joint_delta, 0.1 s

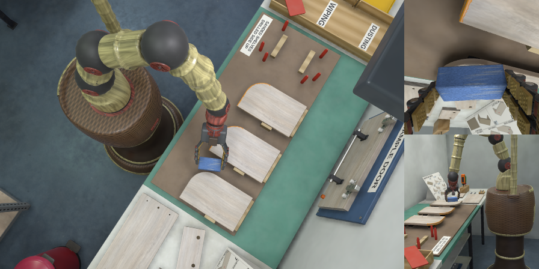R joints -18 20 28 117 102 -41 -21, 495 -32 125, 24 -59 -77, 93 38 0, 89. Torso joints 253. Base. Camera 534 -158 1417, -9 16 -98, 87 49 0

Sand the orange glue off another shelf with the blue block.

R515432534554376525526487 B500500500
